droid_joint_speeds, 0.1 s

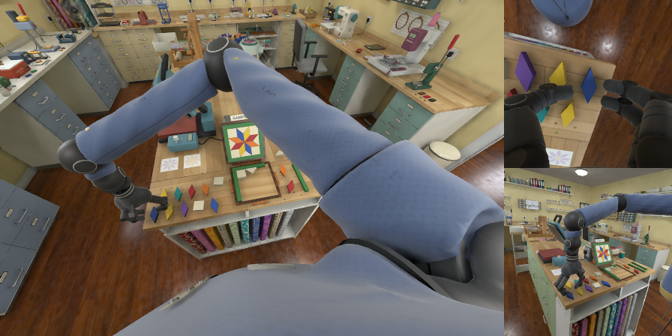R joints 93 -15 -107 97 -72 1 103, 492 336 42, -1 0 -100, -16 99 0, 44, tips 0 -34 158, 15 33 160, -15 33 160. Torso joints 770. Base. Head -12 52. Camera 130 -16 718, 59 -13 -80, -22 -98 0

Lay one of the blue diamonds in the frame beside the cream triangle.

[-0.01, 0.00, -0.01, -0.01, 0.01, -0.01, -0.01, 0.74, 0.000, 0.032, 0.001, 0.000, -0.051, 0.001, 0.000, -0.051, 0.001, 0.000, 0.000, 0.000, 0.00, 0.00, 0.00]
